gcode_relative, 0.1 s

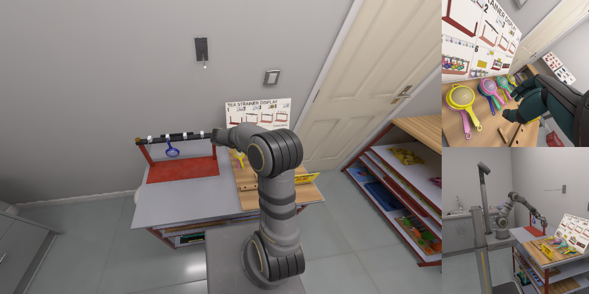R 507 -38 992, 7 -22 -97, 34 -91 23, 28, tips 13 19 104, 18 60 105, 4 60 105. Base. Head -8 47. Camera 18 148 1554, 68 -9 -73, -14 -99 0

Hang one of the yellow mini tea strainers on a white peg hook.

G91 G1 X7.0 Y-0.6 Z-18.6 A3.2 B0.8 C-4.9 S27.9
